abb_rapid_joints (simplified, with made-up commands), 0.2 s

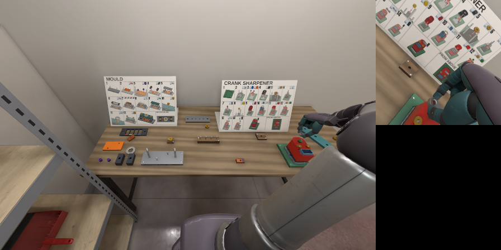R joints 57 26 2 81 38 62 -81, 446 -365 946, 0 1 -100, 98 20 0, 5, tips 16 33 124, 16 60 126, 7 45 63, -10 43 56, -22 42 50. Torso joints 529. Base. Head 0 45. Camera 23 152 1417, 71 0 -71, 0 -100 0
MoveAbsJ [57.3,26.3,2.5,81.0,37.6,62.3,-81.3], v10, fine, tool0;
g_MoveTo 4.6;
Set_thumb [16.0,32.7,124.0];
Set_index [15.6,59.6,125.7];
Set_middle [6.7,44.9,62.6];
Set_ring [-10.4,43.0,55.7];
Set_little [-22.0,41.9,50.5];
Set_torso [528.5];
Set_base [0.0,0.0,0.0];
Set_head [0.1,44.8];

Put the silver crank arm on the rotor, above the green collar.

MoveAbsJ [58.4,33.4,2.4,75.5,37.9,61.9,-83.3], v200, fine, tool0;
g_MoveTo 0.0;
Set_thumb [17.9,46.6,119.9];
Set_index [17.7,46.2,121.2];
Set_middle [6.7,44.9,62.4];
Set_ring [-10.6,43.3,55.6];
Set_little [-21.6,41.9,50.4];
Set_base [0.0,-0.1,0.0];
